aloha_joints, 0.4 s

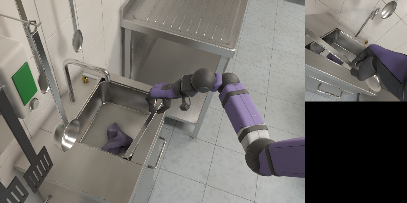R joints 47 19 82 -70 -53 24, 477 -219 987, 8 10 -99, 99 8 9, 13, tips 15 33 122, 23 62 123, 6 62 123, -8 29 66, -17 31 57. Torso joints 460. Base. Camera 249 362 1819, 24 -57 -78, -88 -48 8
[0.817, 0.324, 1.438, -1.225, -0.918, 0.415, 0.14, 0.015, 0.033, 0.122, 0.023, 0.062, 0.123, 0.006, 0.062, 0.123, -0.008, 0.029, 0.066, -0.017, 0.031, 0.057, 0.460, 0.000, 0.000, 0.000]

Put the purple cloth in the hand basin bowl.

[0.873, 0.302, 1.576, -1.307, -0.772, 0.766, 0.00, 0.017, 0.047, 0.117, 0.023, 0.057, 0.122, 0.006, 0.054, 0.121, -0.008, 0.028, 0.063, -0.017, 0.031, 0.057, 0.461, 0.000, 0.000, 0.000]
